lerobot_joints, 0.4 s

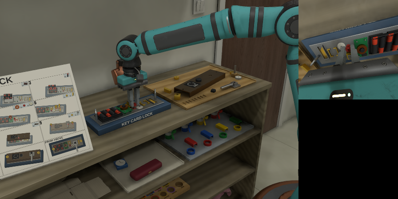R joints -18 12 94 0 74 36, 738 222 57, -1 0 -100, 31 95 -1, 15. Base. Camera 32 1051 592, 54 -72 -43, -81 -59 -4
{"j1.pos": -18.1, "j2.pos": 12.3, "j3.pos": 93.6, "j4.pos": 0.0, "j5.pos": 74.3, "j6.pos": 36.0, "grip.pos": 14, "forward.pos": 0.0, "left.pos": 0.0, "turn_left.pos": 0.0}

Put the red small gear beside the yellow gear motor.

{"j1.pos": -18.1, "j2.pos": 12.5, "j3.pos": 94.6, "j4.pos": 0.0, "j5.pos": 73.1, "j6.pos": 35.9, "grip.pos": 7, "forward.pos": 0.0, "left.pos": -0.2, "turn_left.pos": 0.0}
